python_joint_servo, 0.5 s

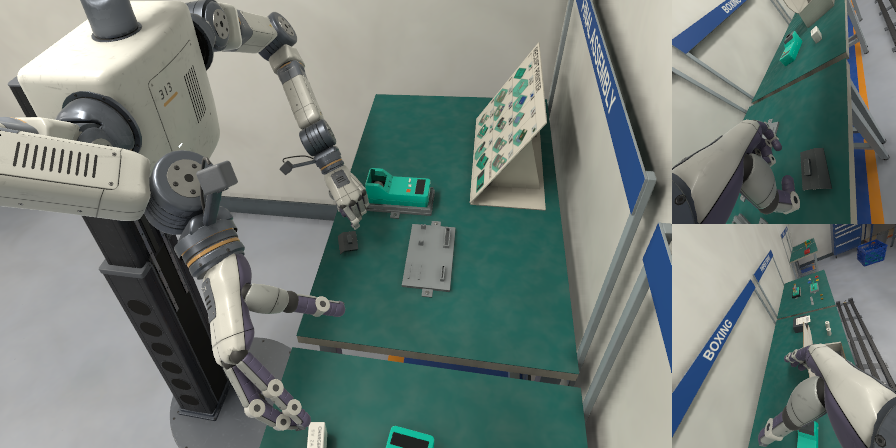R joints 4 130 -10 132 -123 60 4, 491 -461 503, 83 4 -56, -11 -97 -23, 96, tips 15 -12 123, 21 106 124, 4 106 125, -13 107 122, -28 104 102. L joints 9 65 -61 120 14 -24 22, 355 197 70, 19 -2 -98, -60 79 -13, 24, tips 16 -20 106, 17 -74 108, 6 -43 74, -10 -40 66, -21 -39 60. Torso joints 848. Camera 618 -739 961, -23 70 -68, 97 22 -9
right.servo_j([0.077, 2.269, -0.173, 2.299, -2.141, 1.051, 0.063])
right.gripper.move(0.096)
right.move_thumb(0.015, -0.012, 0.123)
right.move_index(0.021, 0.106, 0.124)
right.move_middle(0.004, 0.106, 0.125)
right.move_ring(-0.013, 0.107, 0.122)
right.move_little(-0.028, 0.104, 0.102)
left.servo_j([0.156, 1.143, -1.065, 2.098, 0.240, -0.414, 0.383])
left.gripper.move(0.024)
left.move_thumb(0.016, -0.020, 0.106)
left.move_index(0.017, -0.074, 0.108)
left.move_middle(0.006, -0.043, 0.074)
left.move_ring(-0.010, -0.040, 0.066)
left.move_little(-0.021, -0.039, 0.060)
torso.move(0.848)

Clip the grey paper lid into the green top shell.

right.servo_j([0.079, 2.269, -0.175, 2.300, -2.142, 1.050, 0.062])
left.servo_j([0.741, 1.099, -1.632, 1.939, 1.059, -0.365, -0.334])
left.move_index(0.017, -0.075, 0.107)
left.move_little(-0.021, -0.039, 0.059)
